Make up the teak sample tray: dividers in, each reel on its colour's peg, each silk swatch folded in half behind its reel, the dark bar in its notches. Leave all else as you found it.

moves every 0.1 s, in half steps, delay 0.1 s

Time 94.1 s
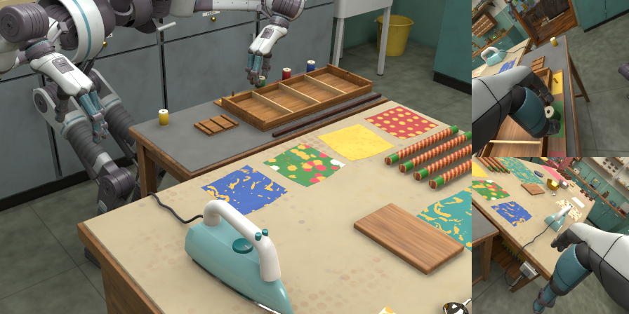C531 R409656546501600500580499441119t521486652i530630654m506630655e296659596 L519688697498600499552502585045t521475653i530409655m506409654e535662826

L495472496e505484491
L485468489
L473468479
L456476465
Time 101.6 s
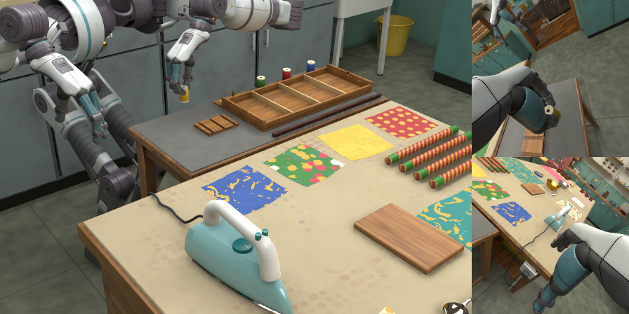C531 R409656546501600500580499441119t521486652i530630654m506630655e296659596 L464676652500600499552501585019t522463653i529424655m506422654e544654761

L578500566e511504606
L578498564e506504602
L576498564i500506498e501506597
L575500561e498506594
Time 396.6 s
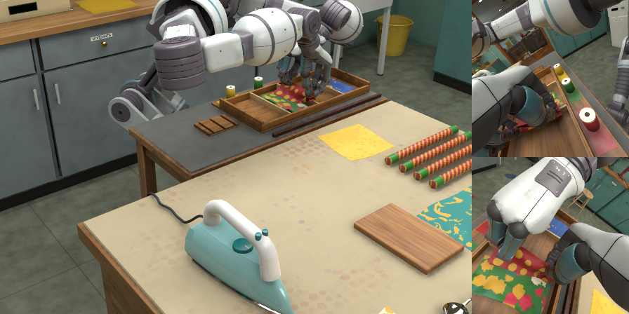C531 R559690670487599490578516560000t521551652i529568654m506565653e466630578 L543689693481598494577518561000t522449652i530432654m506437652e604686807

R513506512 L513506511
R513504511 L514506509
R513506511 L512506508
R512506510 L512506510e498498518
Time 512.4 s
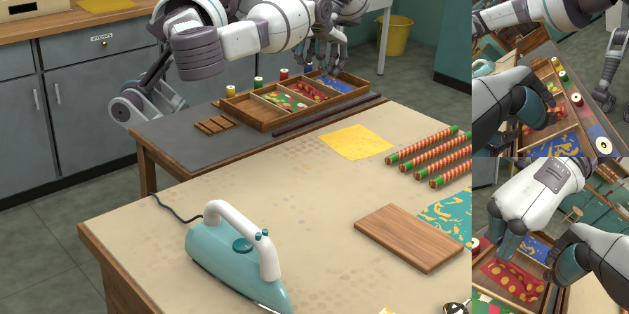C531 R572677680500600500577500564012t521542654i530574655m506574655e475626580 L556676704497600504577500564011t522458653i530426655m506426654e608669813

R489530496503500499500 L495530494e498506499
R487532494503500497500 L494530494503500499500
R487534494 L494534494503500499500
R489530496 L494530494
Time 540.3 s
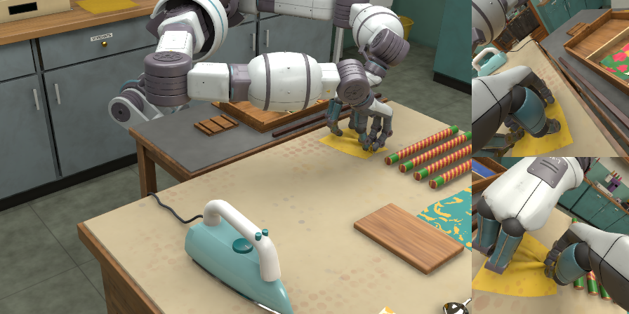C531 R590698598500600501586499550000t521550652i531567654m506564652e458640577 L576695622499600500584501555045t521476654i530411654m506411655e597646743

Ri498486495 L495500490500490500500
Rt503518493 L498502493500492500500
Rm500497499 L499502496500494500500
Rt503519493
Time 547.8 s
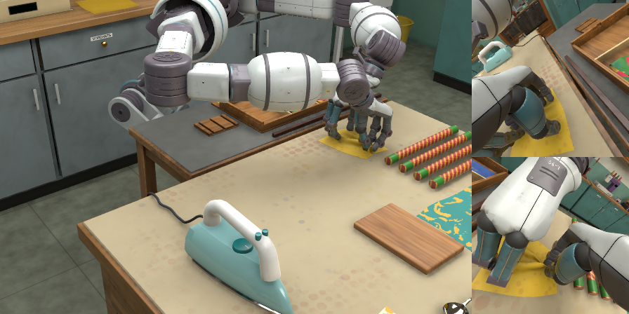C531 R590698598501600501586499550000t521550652i531566654m506564652e458640577 L576696620499600500579501561047t521476653i530408655m506409655e598646744

L501508503501500498500
hold
hold
hold
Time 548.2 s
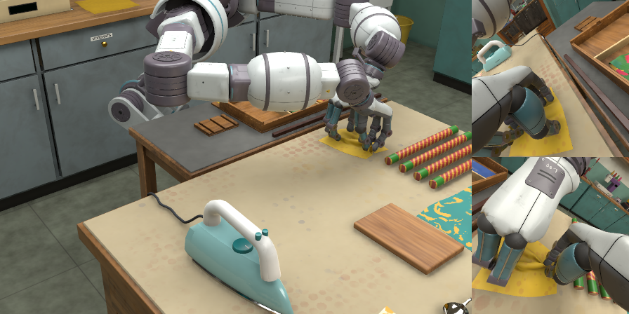C531 R590698598501600501586499550000t521550652i531566654m506564652e458640577 L576697620500600500579500561047t521476653i530409654m506409654e598647744

hold
L502504501t500498500i500502500m500502500
L505504504t500494500i500505500m500505500
L507504504t500491500i500509500m500509500
L507504504t500489500i500511500m500511500
L507504504t500490500i500511500m500511500
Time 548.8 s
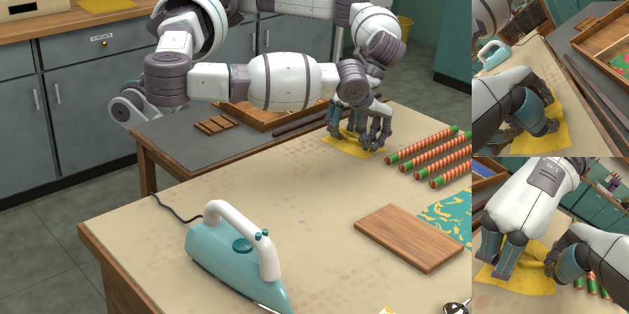C531 R590698598501600501586499550000t521550652i531566654m506564652e458640577 L577697621500600500579500561031t521468653i530416655m506417654e598647745

L506504506t500491500i500505500m500505500
Lt500498500i500505500m500504500
Lt500497500
Lt501497499i500504499m500502499
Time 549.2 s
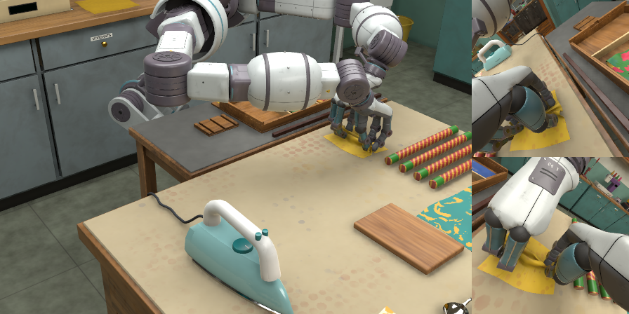C531 R590698598501600501586499550000t521550652i531566654m506564652e458640577 L578697622500600500579500561018t521462653i530423655m506424655e598647746

Lt501487496i500509497m500505498
Lt502481494i500513496m500507498
Lt501486495i500509497
Lt501494498
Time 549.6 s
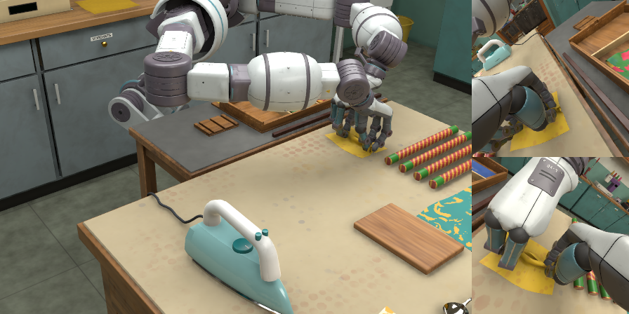C531 R590698598500600501586499550000t521550652i531566654m506564652e458640577 L578697622500600500579500561000t522450650i530431652m506430653e598647746

Lt501497500i499503499
Lt500500501i499501500m500499501
Lt500502502i500500501
Lt500504502
Li500499501
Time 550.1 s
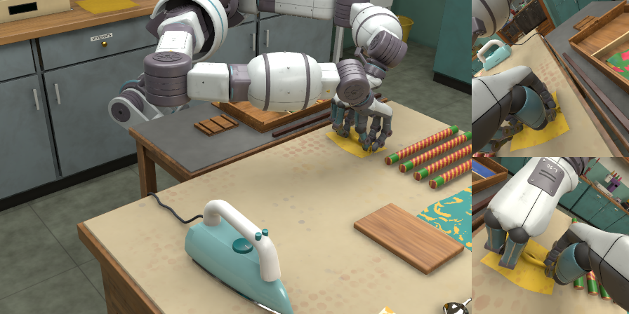C531 R590698598501600501586499550000t521550652i531566654m506564652e458640577 L578697622500600500579500561000t522451651i530431653m506430653e598647746

Lt500503501
Lt500503501m500500501
Lt500503501
Lt500503501
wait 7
Lt500503501
hold
hold
Li500499501
hold
hold
Lt500501500
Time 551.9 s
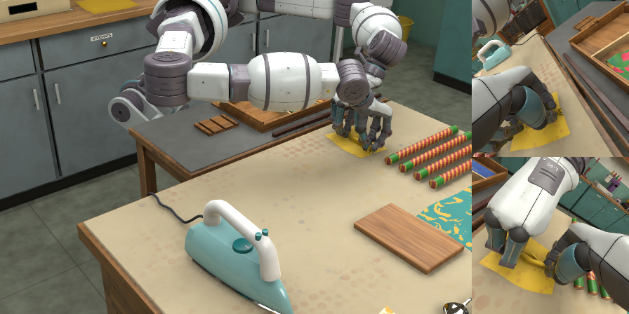C531 R590698598501600501586499550000t521550652i531566654m506564652e458640577 L578697622500600500579500561004t522455653i529430654m506431654e598647746

Lm500501500
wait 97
L504504501
L507504504t500504500i500496500m500495500
L511504505t500511501i500489501m500488501
L510504507t500515501i500487500m500485500e504496508
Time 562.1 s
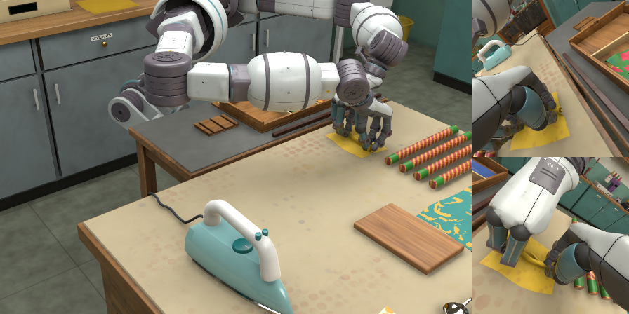C531 R590698598501600501586499550000t521551652i531566654m506564652e458640577 L579697622500600500579500561012t521459653i529426655m506426654e599647746

L510504507t500513500i500486500m500487500e503496509
L509504505t500511500i501488500m500492500e502498507
L509504505t500508500i501491500
L507504504t500506500
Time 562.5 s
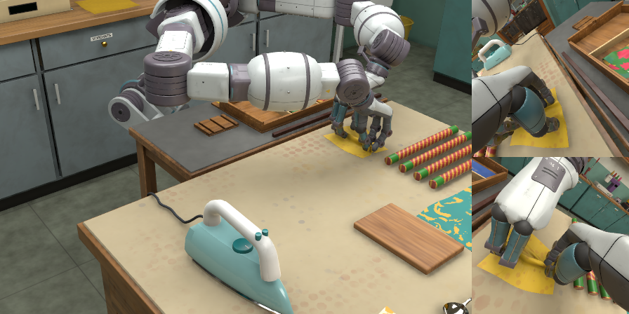C531 R590698598501600501586499550000t521551652i531566654m506564652e458640577 L580697624500600500579500561040t521473653i530411654m506413655e599646747

L505504504t500502500
Lt501500500
Lt501495500i500501500m500501500
Lt501488498i499507499m500504499
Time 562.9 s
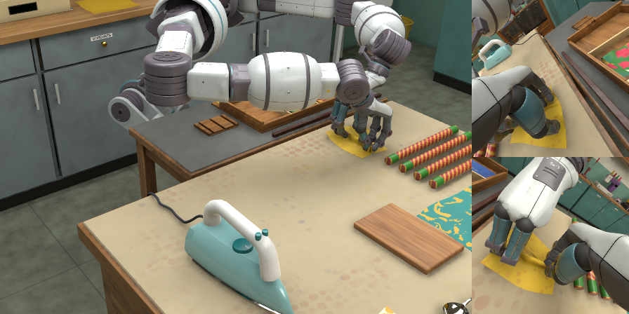C531 R590698598501600501586499550000t521551652i531566654m506564652e458640577 L581697624500600500579500561043t521474653i530409655m506413655e599647748

Lt501481496i499511498m500506498
Lt501482496i500511498m500506498
Lt500492498i500506499
Lt500501501i500501500m500501500
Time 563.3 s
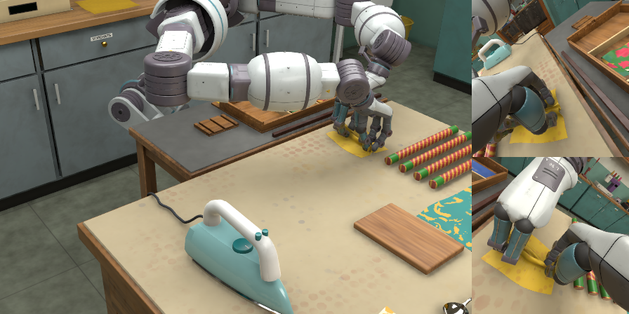C531 R590698598501600501586499550000t521551652i531566654m506564652e458640577 L581697624500600500579500561015t523455649i530420653m506419653e599647748

Lt499506502i500498501m500500501
Lt499506502i500497501
Lt500505502
Lt500504502i500497501m500500501
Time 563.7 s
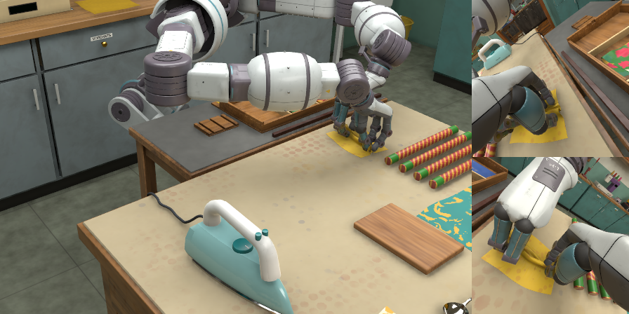C531 R590698598501600501586499550000t521551652i531566654m506564652e458640577 L581697624500600500579500561021t522461652i530419653m506419653e599647748

Lt500503501
hold
Lm500501500
Lt500502501
hold
Lt500502501
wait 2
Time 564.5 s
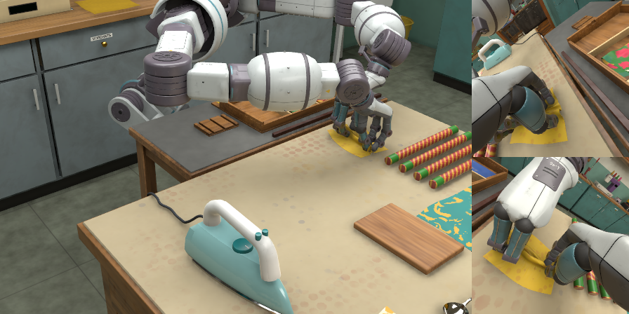C531 R590698598501600501586499550000t521551652i531566654m506564652e458640577 L581697624500600500579500561024t521463653i530417654m506420654e599646748

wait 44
R500502500500498500500t502514495i498490496m500500499 L499504497500502500500t500505501i500498501m500497501
Rt501495500i499507500m499514502 L495504496t500512501i500491501m500489501
R502502501500498500500t501475502i499526501m500522502 L492504493499504502500t500520501i500485501m500483501
R503502499500498500500t501469502i500522501m500526502 L492504493t500519500i500484500m500483500
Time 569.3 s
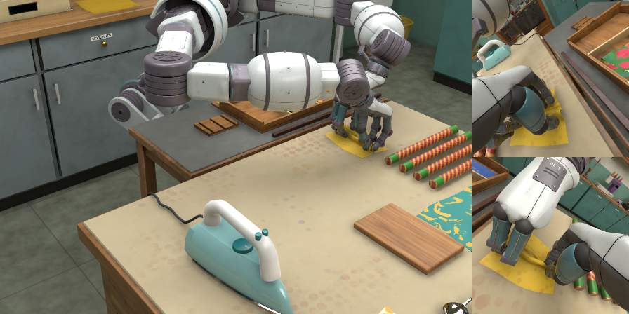C531 R590698598501600501586499551010t521545652i530574654m506576654e458640577 L580697623500600500580500560042t521472654i530409655m506411655e599647747

R502502501500496500500t500474501i500522500m500520501 L494504494500504500500t500516499i500487499m500485499
Ri500518498 L494504494500504500500t500512499i500495499m500489499
R500502500500498500500i500516498m500506500 L494504494500504500500t500509499m500492500
R500502500500498500500t500499500i500505500 L491502495500504500500t500503500
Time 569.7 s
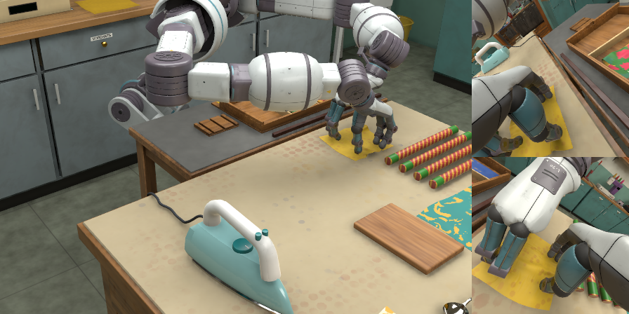C531 R591698598501600501585499553058t521520653i530601653m506595654e458640577 L578697622500600500582500558070t522488653i530398654m506396654e598647745

Ri500496501m500503500 L495502496
Lt500497500i500501500m500497500
Ri500496500 Lt500491500i500504500m500501500
Ri500498500 Lt501485500i500508500m500504500
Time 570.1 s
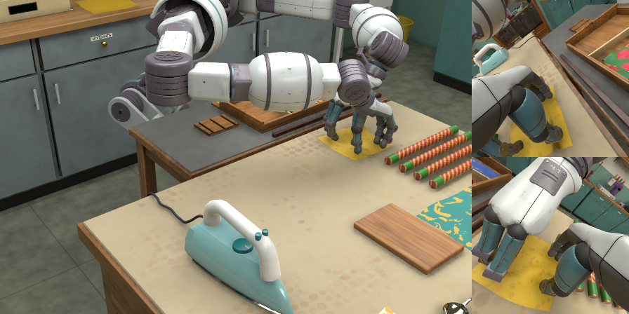C531 R591698598501600501584499554058t521519653i530597654m506597654e458640577 L577697622500600500582500557070t521487653i530399654m506394654e598648744

Lt501482499i500510500m500507500
Lt501487499m500506500
Rt501501500 Lt500494499m500505500
Rm500500501 Lt499499500i500503500m500504500
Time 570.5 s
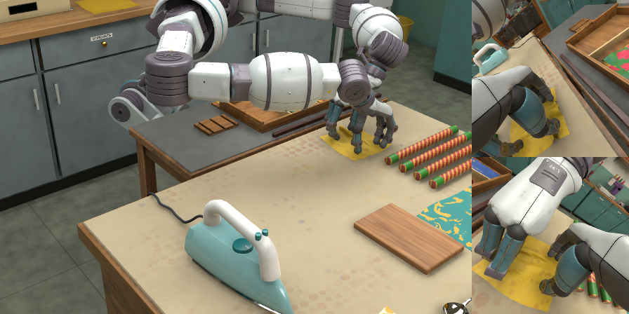C531 R590698598501600501584499554057t521519653i530596654m506598654e458640577 L577697622500600500582500557045t522471652i530408654m506402654e598647744

Lt499502501i500502500m500504500
Rm500499500
hold
Lm500501500
Lt500503500
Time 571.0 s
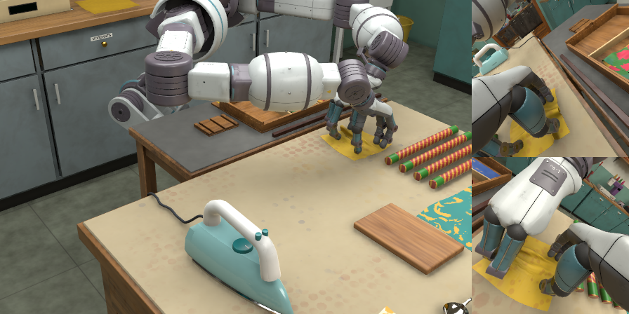C531 R590698598501600501584499554056t522520653i530596654m506597654e458640577 L577697622500600500582500557043t522471653i530410654m506406654e598647744

Rt499500500 L502502501t500507501i500496501m500497501
Lt500516501i500487501m500489501
L504502501t500521501i500481501m500485501
Lt500518500i500483500m500487500
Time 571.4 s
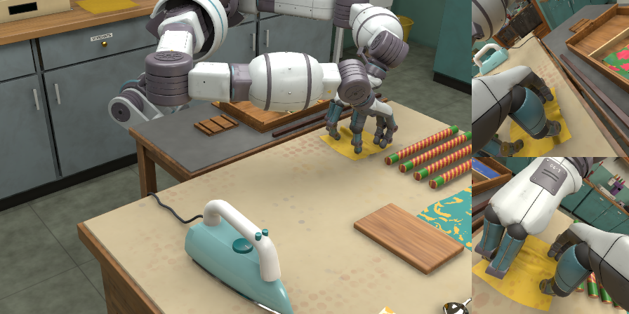C531 R591698599501600501584499554056t521520653i530596654m506596654e458640577 L578697622500600500582500557067t522485654i530399655m506397655e598647744

L502502501i500487499m500490500
Lt500503500i500495499m500493500
Li500500499m500495500
Li500502500
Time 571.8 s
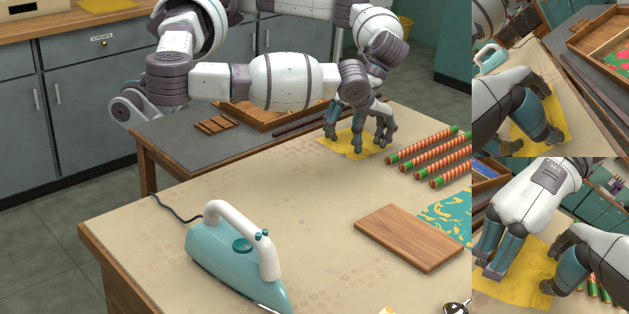C531 R591698598501600501584499554056t521520653i530596654m506596654e458640577 L578697622500600500582500557086t521494654i530389654m506387654e598648745

Lt500497500m500501500
Lt500493500i500504501m500504500
Lt500488500i500507501m500505500
Rt500499500m500500501 Lt500489500i500507501m500505500
Lt500493500i500504500m500504500
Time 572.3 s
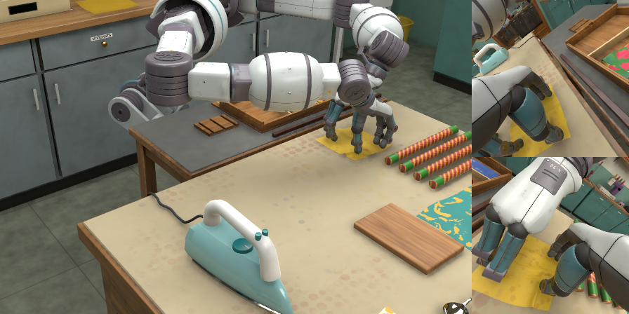C531 R591698598501600501584499554056t521520653i530596654m506596654e458640577 L578697622500600500582500557074t521487654i530394655m506391654e598647744

Lt500497499i500503499m500504500
Lt500500499m500504500
Rt500501500 Lm500504500
Lt500500501i500501500m500504500
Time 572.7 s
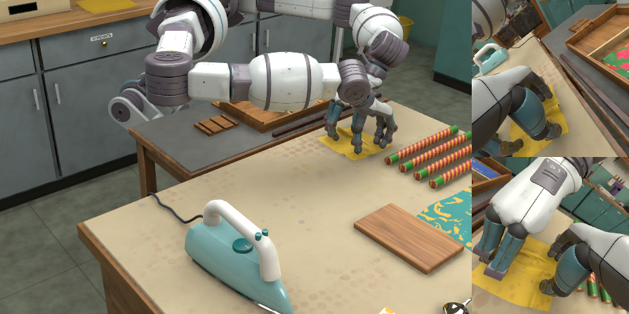C531 R591698598501600501584499554056t521519653i530596654m506596655e458640577 L578697622500600500582500557065t522483653i530398654m506396654e598647744

hold
hold
Lt500500499i500501500m500501500
Rm500500499 Lt500507499i500497500m500497500
Lt500512499i500493500m500494500
